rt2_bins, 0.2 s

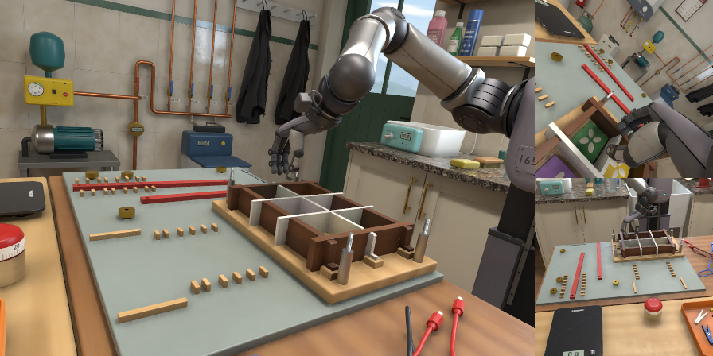R 536 -242 112, 11 0 -99, 3 -100 0, 26, tips 12 21 104, 17 59 105, 4 59 106, -10 59 102. Base. Camera 917 269 261, -54 -80 -25, -84 53 12

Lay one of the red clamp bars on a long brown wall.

0 137 91 128 128 135 126 172 128 128 128 128 128 128 128 128 128 128 128 128 128 128 128
